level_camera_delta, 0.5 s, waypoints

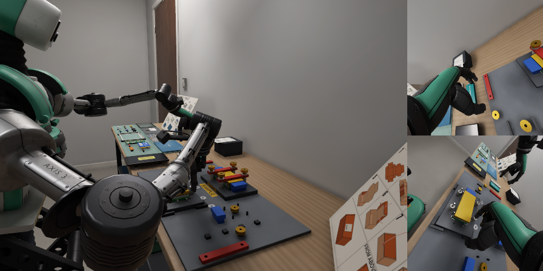R -37 304 681, 1 100 3, -29 -2 96, 39, tips 15 10 124, 15 84 125, 7 44 74, -10 40 65, -21 39 58. L -62 254 1038, 1 100 0, -82 1 -57, 62, tips 15 -8 124, 24 -85 125, 6 -85 125, -10 -40 66, -21 -39 60. Base. Camera 400, 0 23 97, 100 -1 0

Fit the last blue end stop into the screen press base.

R579537441498496501499t500500500i500500500m500500500r500500500l500500501 L500500500500500500500t500500500i500500500m500500500r500500499l499500500 B500500500
